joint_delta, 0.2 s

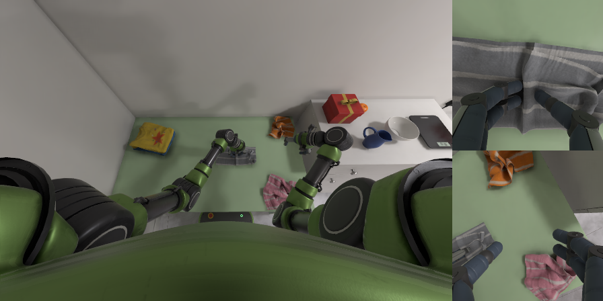R joints 33 -1 122 48 -108 99, 446 -350 993, 21 -2 -98, -42 -90 -7, 69, tips 0 -44 146, 12 42 147, -12 43 147. L joints -27 14 72 38 -70 107, 493 -65 797, 1 0 -100, -3 -100 0, 17, tips 0 18 145, 12 -16 146, -12 -16 146. Torso joints 699. Base. Head 0 64. Camera 94 -1 1683, 43 0 -90, 0 -100 0

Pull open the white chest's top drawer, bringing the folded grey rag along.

R500501500500500500501t500500500i500500500m500500500 L501499497501500498493t500496500i500504500m500504500 B500500500
